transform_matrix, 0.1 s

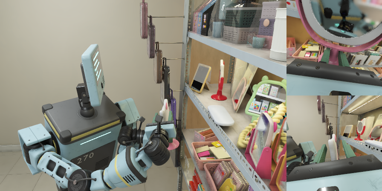R 437 168 1384, -60 78 19, 80 55 25, 50. L 426 227 1243, 74 67 0, 67 -74 -2, 25. Camera 1012 -448 1795, -70 62 -36, 66 75 -1
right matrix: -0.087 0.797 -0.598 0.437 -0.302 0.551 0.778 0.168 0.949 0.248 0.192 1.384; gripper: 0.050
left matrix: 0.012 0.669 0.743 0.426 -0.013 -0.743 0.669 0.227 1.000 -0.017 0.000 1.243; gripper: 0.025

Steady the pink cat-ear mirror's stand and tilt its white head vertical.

right matrix: -0.091 0.796 -0.599 0.438 -0.304 0.550 0.778 0.166 0.948 0.253 0.192 1.384
left matrix: 0.011 0.670 0.742 0.426 -0.013 -0.742 0.670 0.227 1.000 -0.017 0.001 1.244; gripper: 0.000
